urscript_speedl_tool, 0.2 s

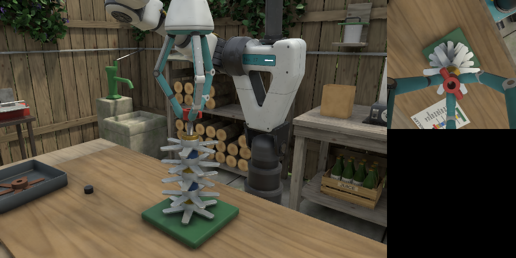R -8 135 538, 0 100 0, 98 0 -21, 19, tips 0 -17 198, 15 9 198, -13 6 198. Base. Camera 376, 0 29 96, 100 1 0

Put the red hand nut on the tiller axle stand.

speedl(in_tool([-0.002, 0.000, 0.024, 0.00, 0.00, 0.00]), a=5)
rq_move(249)
set_thumb([0.000, 0.000, 0.000])
set_index([0.000, 0.000, 0.000])
set_middle([0.000, 0.000, 0.000])
set_base([0.000, 0.000, 0.00])
